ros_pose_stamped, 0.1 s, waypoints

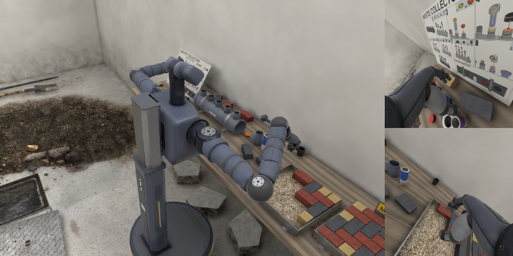R 409 -379 1009, 0 0 -100, 100 -1 0, 54, tips 15 12 124, 24 81 126, 6 81 125, -10 40 66, -22 39 59. L 463 673 905, 0 0 -100, -45 -89 0, 66, tips 15 -6 125, 24 -87 126, 6 -87 125, -10 -40 66, -22 -39 59. Base. Camera -567 -1032 1875, 47 68 -56, 83 -55 2
right_pose: {position: {x: 0.4093, y: -0.3787, z: 1.0086}, orientation: {x: 0.709, y: 0.705, z: 0.001, w: 0.003}}
right_gripper: {position: 0.0540}
right_thumb: {thumb_x: 0.0150, thumb_y: 0.0123, thumb_z: 0.1241}
right_index: {index_x: 0.0237, index_y: 0.0812, index_z: 0.1255}
right_middle: {middle_x: 0.0062, middle_y: 0.0813, middle_z: 0.1253}
right_ring: {ring_x: -0.0102, ring_y: 0.0403, ring_z: 0.0661}
right_little: {little_x: -0.0215, little_y: 0.0391, little_z: 0.0594}
left_pose: {position: {x: 0.4633, y: 0.6730, z: 0.9049}, orientation: {x: 0.972, y: -0.234, z: 0.000, w: 0.001}}
left_gripper: {position: 0.0662}
left_thumb: {thumb_x: 0.0148, thumb_y: -0.0060, thumb_z: 0.1247}
left_index: {index_x: 0.0239, index_y: -0.0872, index_z: 0.1257}
left_middle: {middle_x: 0.0064, middle_y: -0.0871, middle_z: 0.1253}
left_ring: {ring_x: -0.0102, ring_y: -0.0404, ring_z: 0.0657}
left_little: {little_x: -0.0218, little_y: -0.0395, little_z: 0.0590}
base: {forward: 0.0000, left: 0.0000, turn_left: 0.000}

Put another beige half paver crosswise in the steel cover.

right_pose: {position: {x: 0.4095, y: -0.3788, z: 1.0086}, orientation: {x: 0.708, y: 0.706, z: 0.002, w: 0.005}}
right_gripper: {position: 0.0535}
right_thumb: {thumb_x: 0.0152, thumb_y: 0.0122, thumb_z: 0.1241}
right_index: {index_x: 0.0237, index_y: 0.0821, index_z: 0.1255}
right_middle: {middle_x: 0.0062, middle_y: 0.0812, middle_z: 0.1253}
right_ring: {ring_x: -0.0102, ring_y: 0.0399, ring_z: 0.0660}
right_little: {little_x: -0.0214, little_y: 0.0394, little_z: 0.0587}
left_pose: {position: {x: 0.4767, y: 0.7424, z: 0.8752}, orientation: {x: 0.998, y: -0.064, z: -0.002, w: 0.000}}
left_gripper: {position: 0.0663}
left_thumb: {thumb_x: 0.0148, thumb_y: -0.0058, thumb_z: 0.1247}
left_index: {index_x: 0.0238, index_y: -0.0874, index_z: 0.1257}
left_middle: {middle_x: 0.0063, middle_y: -0.0873, middle_z: 0.1253}
left_ring: {ring_x: -0.0103, ring_y: -0.0401, ring_z: 0.0656}
left_little: {little_x: -0.0212, little_y: -0.0396, little_z: 0.0573}
base: {forward: 0.0000, left: 0.0000, turn_left: 0.001}
